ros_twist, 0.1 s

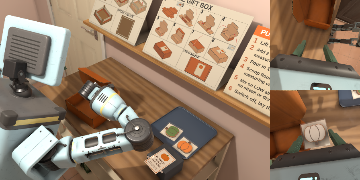R 435 -165 982, 46 0 -89, 0 -100 0, 89. L 438 245 1037, 1 -47 -88, -100 -1 0, 60. Base. Camera -115 -842 1815, 58 52 -63, 67 -74 0

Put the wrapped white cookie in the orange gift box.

right_twist: {linear: {x: 0.011, y: 0.282, z: -0.026}, angular: {x: 0.01, y: -0.16, z: 0.00}}
right_gripper: {position: 0.079}
left_twist: {linear: {x: 0.000, y: 0.000, z: 0.000}, angular: {x: 0.00, y: 0.00, z: 0.00}}
left_gripper: {position: 0.060}
cmd_vel: {linear: {x: 0.000, y: 0.000}, angular: {z: 0.00}}
